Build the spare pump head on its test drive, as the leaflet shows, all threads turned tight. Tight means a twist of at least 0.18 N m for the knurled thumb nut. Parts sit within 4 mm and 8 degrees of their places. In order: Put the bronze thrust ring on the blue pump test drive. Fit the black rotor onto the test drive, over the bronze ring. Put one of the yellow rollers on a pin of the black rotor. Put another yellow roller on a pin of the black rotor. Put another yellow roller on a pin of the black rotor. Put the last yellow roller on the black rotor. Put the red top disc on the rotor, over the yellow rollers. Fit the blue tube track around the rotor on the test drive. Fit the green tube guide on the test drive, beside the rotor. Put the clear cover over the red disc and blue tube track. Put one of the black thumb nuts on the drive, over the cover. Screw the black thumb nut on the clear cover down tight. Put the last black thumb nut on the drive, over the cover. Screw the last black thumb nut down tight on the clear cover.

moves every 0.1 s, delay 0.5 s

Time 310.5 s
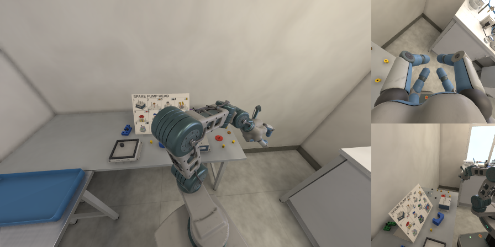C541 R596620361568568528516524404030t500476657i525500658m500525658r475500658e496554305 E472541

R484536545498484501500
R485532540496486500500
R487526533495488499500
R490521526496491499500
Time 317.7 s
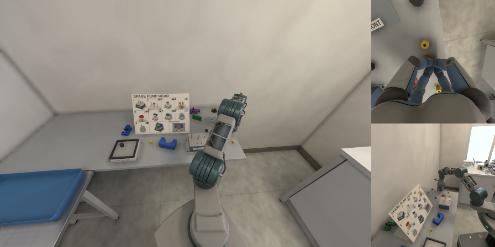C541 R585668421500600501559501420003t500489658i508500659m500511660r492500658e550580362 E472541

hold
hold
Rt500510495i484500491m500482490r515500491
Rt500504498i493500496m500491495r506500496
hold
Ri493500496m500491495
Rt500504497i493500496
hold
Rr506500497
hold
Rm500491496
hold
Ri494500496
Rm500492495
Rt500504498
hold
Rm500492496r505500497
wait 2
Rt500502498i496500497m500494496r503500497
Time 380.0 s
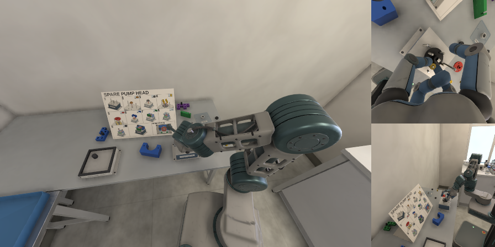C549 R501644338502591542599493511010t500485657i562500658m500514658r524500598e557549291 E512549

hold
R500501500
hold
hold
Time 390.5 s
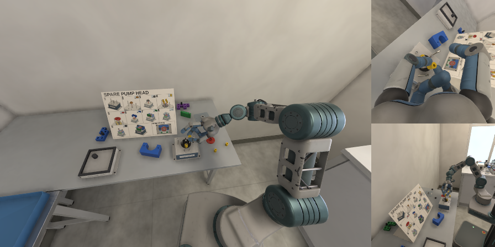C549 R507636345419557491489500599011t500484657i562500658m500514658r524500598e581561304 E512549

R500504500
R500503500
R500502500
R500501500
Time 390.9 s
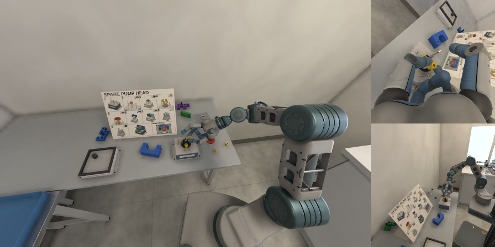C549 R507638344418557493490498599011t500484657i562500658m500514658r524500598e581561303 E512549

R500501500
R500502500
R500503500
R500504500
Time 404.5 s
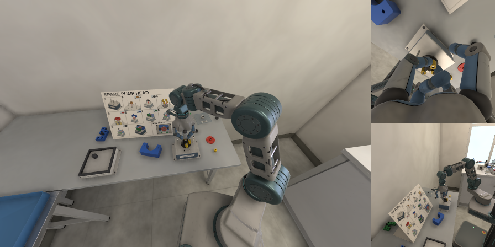C549 R499643349508599485599494513011t500485657i562500658m500515659r524500598e545561312 E512549

hold
hold
Rt500492499m500505500
Rt500493499
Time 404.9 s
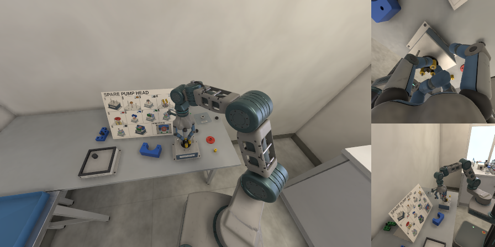C549 R500645349507598481599495514011t500486657i562500658m500515659r524500598e544561313 E512549

Rt500493499
Rt500493501m500505500
Rt500496501m500505500
Rt500498502
Rm500502499
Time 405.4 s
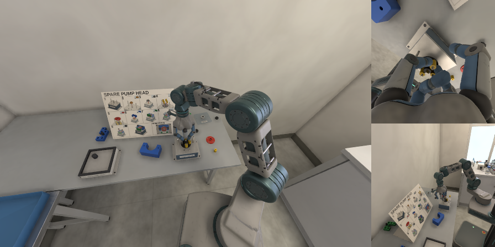C549 R500645349507598481599495514015t500483656i562500658m500516658r524500598e544561314 E512549

Rm500501499
hold
hold
R500495500
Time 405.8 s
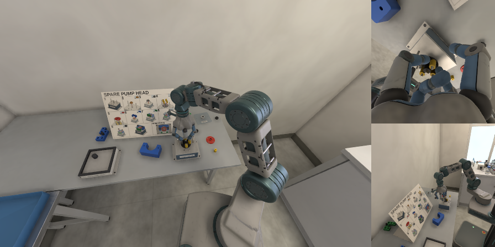C549 R500645349507598481599495514028t500475657i562500658m500522658r524500598e544561314 E512549

R500488501
R501478502
R505469501501502500500
R519464498503506499500
R536466494504510499500
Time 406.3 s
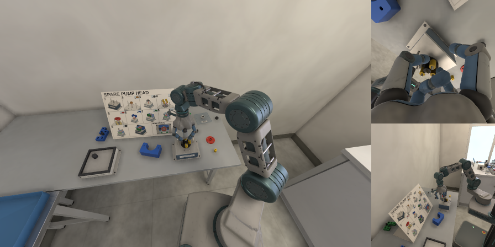C549 R500645349507598481599495514029t500475658i562500658m500524658r524500598e545561313 E512549

R550478491506514500500
R557493490507517501500
R557508489507517501500
R553519490506515501500
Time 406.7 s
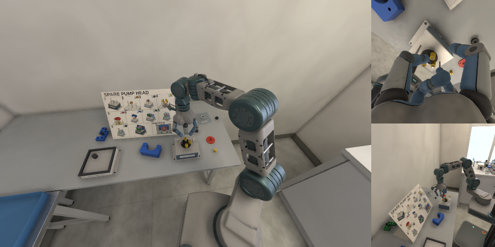C549 R505631349507599484600494508029t500475658i562500658m500524658r524500598e549557310 E512549

R544525492505513500500
R535526494504510500500
R525525495503507500500
R518521497503505501500
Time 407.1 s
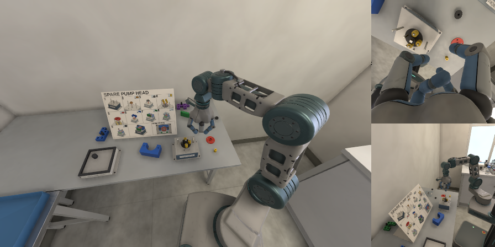C549 R526629346503600492599496486029t500475658i562500658m500524658r524500598e566552294 E512549

R512514498502504501500
R507508498501502500500
R503504500
hold
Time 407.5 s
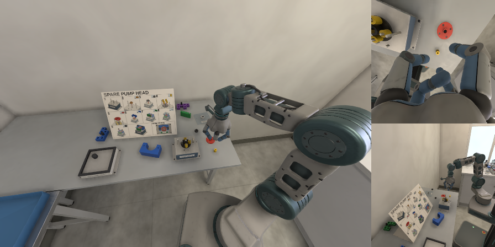C549 R542640343501600498595498470029t500475658i562500658m500524658r524500598e574551285 E512549

R500500500
hold
hold
hold
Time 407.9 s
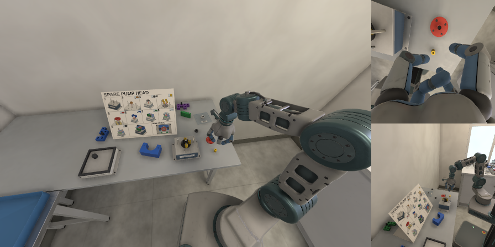C549 R545644342500600500594500467029t500475658i562500658m500524658r524500598e576551283 E512549

hold
R500504500
R500510500
R499519500
R499527499
R499532499
R500531499501500501500
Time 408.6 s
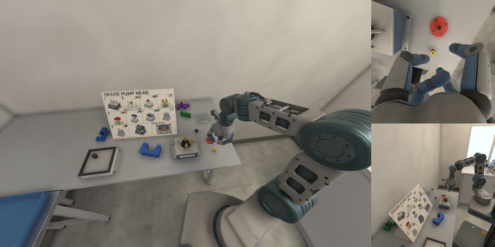C549 R545644342500600500594500467029t500475658i562500658m500524658r524500598e576551283 E512549

R500527499
R500521499
R500514500
R500509500
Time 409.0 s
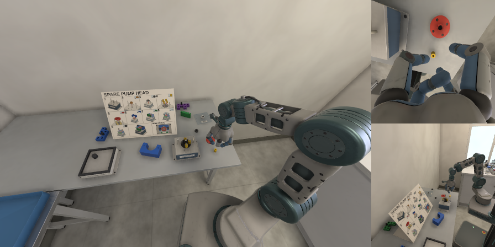C549 R545654342501600499594499467029t500475658i562500658m500524658r524500598e573552288 E512549

hold
hold
hold
hold
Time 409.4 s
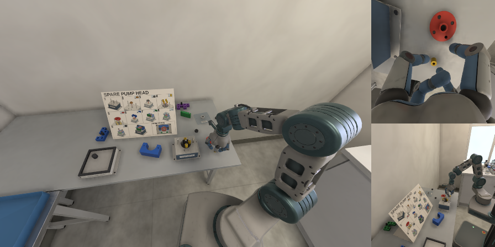C549 R545665342500600500594500467029t500475658i562500658m500524658r524500598e571554292 E512549

hold
hold
hold
Rt500509500m500495501
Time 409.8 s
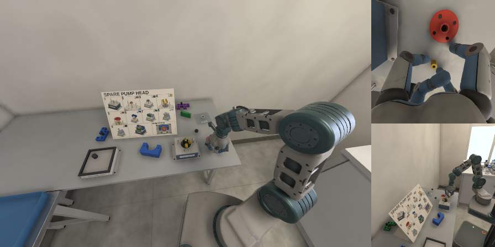C549 R545666342500600500594500467029t500475658i562500658m500524658r524500598e571554293 E512549

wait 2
Rm500493499
Rm500492498
Rm500492498
Rm500491497
Rt500501499m500491496
Rt500502498
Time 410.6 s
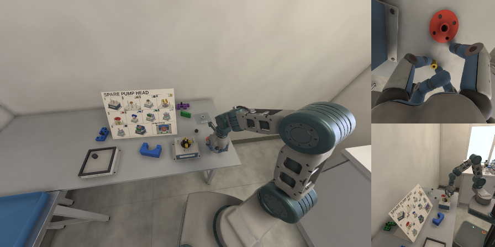C549 R545666342500600500594500467016t500484658i562500658m500519658r524500598e571554293 E512549

Rt500504497
Rt500506496
Rt500508496
hold
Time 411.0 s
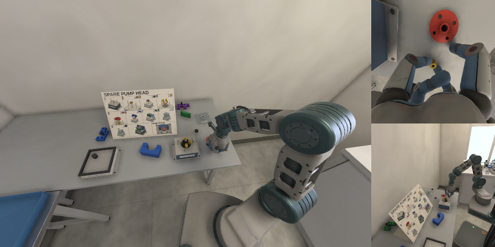C549 R545666342500600500594500467011t500483658i562500658m500513657r524500598e571554293 E512549

R500495500
R500489500
R499479500500499500500
R496469500500496500500
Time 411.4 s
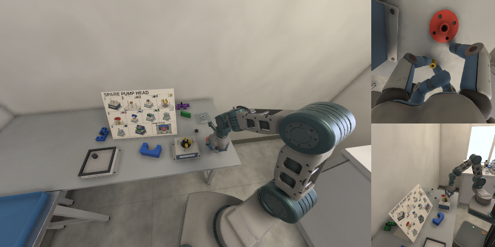C549 R545666342500600500594500467011t500483657i562500658m500512657r524500598e571554293 E512549

R487461501499484500500
R477456501499472499500
R468456502500463499500
R462458501500456500500
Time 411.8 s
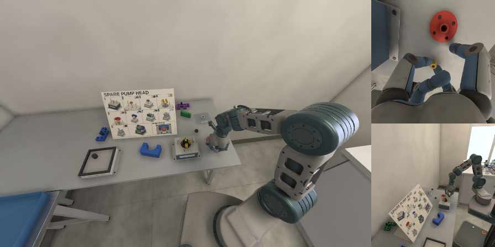C549 R545663342500600500594500467010t500484656i562500658m500514657r524500598e572553290 E512549

R459465501499453500500
R458471502499452499500
R458477502499451499500
R459482502500451500500
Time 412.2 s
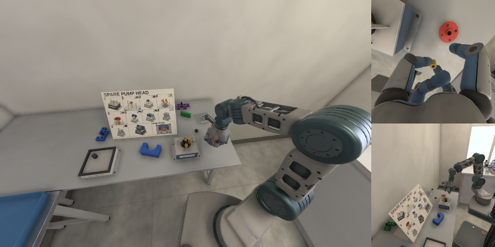C549 R538645342500600500600500496010t500484656i562500658m500514657r524500598e573550286 E512549

R460489502500453500500
R461496502500455500500
R465504502500460500500
R471510501500466500500
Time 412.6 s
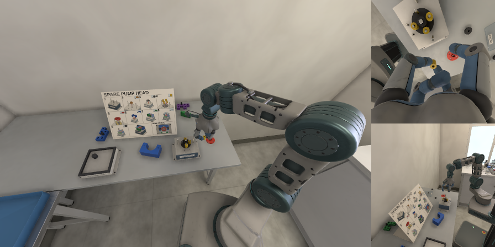C549 R520631343500600500579500561010t500484656i562500658m500514657r524500598e566550290 E512549

R480515500500475501500
R488518500500485501500
R495515500500493500500
R498510500
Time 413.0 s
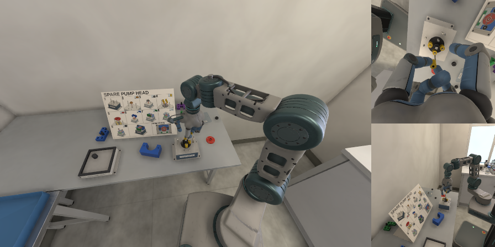C549 R503627344500600500522500597010t500484656i562500658m500514657r524500598e556552297 E512549

R500504500
hold
R501500500
hold
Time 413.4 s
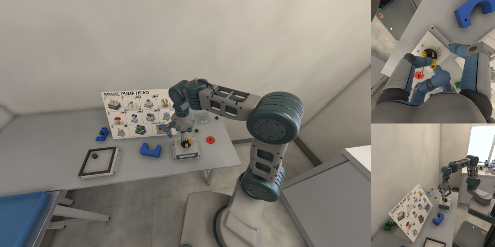C549 R496633344500600500490500600010t500484656i562500658m500514657r524500598e550553300 E512549

hold
hold
hold
R500501499501499500500
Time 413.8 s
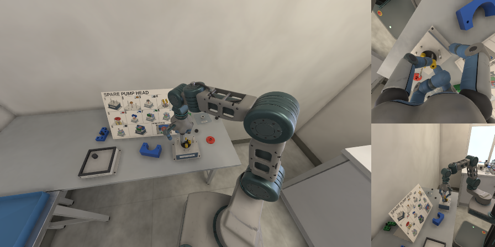C549 R496635344500600500489500599010t500484656i562500658m500514657r524500598e550553300 E512549

R500503498503498500500
R500504497504497500500
R500504498504498501500
R501504499503499501500
R501504499501499500500
R500503499
R499502500
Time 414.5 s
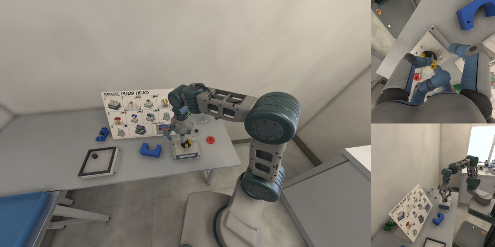C549 R496636343500600503488497599010t500484656i562500658m500514657r524500598e551553299 E512549

R500502500
R500502500
R500502500
hold
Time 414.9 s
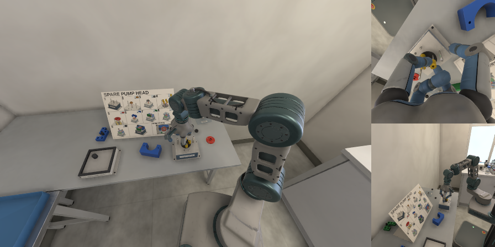C549 R496638343500600506485494599010t500484656i562500658m500514657r524500598e551553298 E512549

R500502500
R500504500
R500505500
R500505500
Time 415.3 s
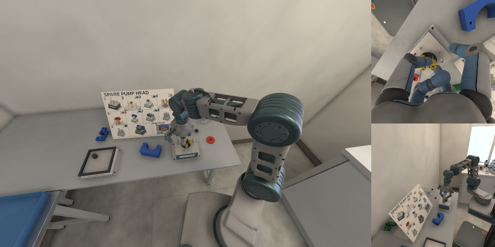C549 R496639343500600506485494599010t500484656i562500658m500514657r524500598e551553298 E512549

R501506500
R501506500
R500505500
R500505500
